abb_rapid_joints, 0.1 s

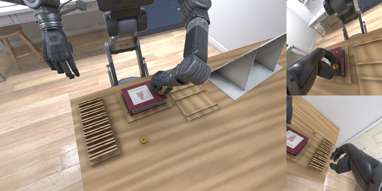R joints 95 75 -95 128 -121 67 -120, 422 -289 198, 0 0 -100, 100 1 0, 10, tips 15 34 124, 24 59 125, 7 59 125, -10 40 66, -22 39 60. L joints 74 0 -77 31 104 -100 -118, 497 20 63, -1 -1 -100, 86 50 -2, 16, tips 15 -31 124, 23 -61 125, 7 -63 125, -10 -43 56, -22 -42 51. Torso joints 324. Base. Camera 864 -180 556, -59 19 -79, 31 95 0
T_ROB_R: MoveAbsJ [94.9,75.0,-94.7,128.5,-121.3,67.3,-120.5], vmax, fine, tool0;
T_ROB_R: g_MoveTo 10.1;
T_ROB_R: Set_thumb [15.3,34.2,124.4];
T_ROB_R: Set_index [24.2,59.1,125.4];
T_ROB_R: Set_middle [6.8,59.4,125.2];
T_ROB_R: Set_ring [-10.0,40.3,66.2];
T_ROB_R: Set_little [-21.7,39.3,59.6];
T_ROB_L: MoveAbsJ [74.2,-0.3,-77.2,31.4,103.6,-100.3,-117.9], vmax, fine, tool0;
T_ROB_L: g_MoveTo 16.0;
T_ROB_L: Set_thumb [14.7,-31.1,124.0];
T_ROB_L: Set_index [23.5,-61.1,124.7];
T_ROB_L: Set_middle [6.6,-63.0,125.1];
T_ROB_L: Set_ring [-10.0,-42.6,55.9];
T_ROB_L: Set_little [-21.9,-41.7,51.0];
Set_torso [323.9];
Set_base [0.0,0.0,0.0];

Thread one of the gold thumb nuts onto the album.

T_ROB_R: MoveAbsJ [94.9,75.1,-94.7,128.4,-121.2,67.3,-120.5], vmax, fine, tool0;
T_ROB_R: g_MoveTo 9.8;
T_ROB_R: Set_thumb [15.9,34.5,124.5];
T_ROB_R: Set_middle [7.1,60.0,125.0];
T_ROB_R: Set_ring [-10.0,39.9,66.0];
T_ROB_R: Set_little [-21.3,38.5,58.8];
T_ROB_L: MoveAbsJ [74.1,-0.2,-77.1,31.8,103.7,-100.1,-117.1], vmax, fine, tool0;
T_ROB_L: g_MoveTo 2.3;
T_ROB_L: Set_thumb [14.7,-32.0,124.0];
T_ROB_L: Set_index [23.3,-61.1,124.0];
T_ROB_L: Set_middle [6.8,-62.0,125.1];
T_ROB_L: Set_ring [-10.5,-42.2,56.4];
T_ROB_L: Set_little [-21.4,-41.5,51.1];
Set_base [-0.1,0.0,0.0];
